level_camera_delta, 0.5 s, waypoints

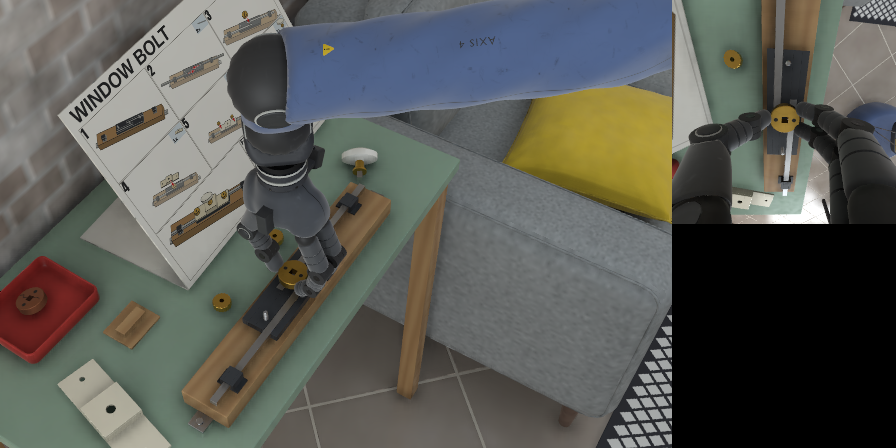R -56 920 681, 3 100 -2, 85 -3 -52, 30, tips 0 -28 176, 15 24 178, -15 25 178. Base. Camera 992, 0 77 64, 100 0 0

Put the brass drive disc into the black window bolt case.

R500503500500500500486t500512496i500491497m500490497 B500500500
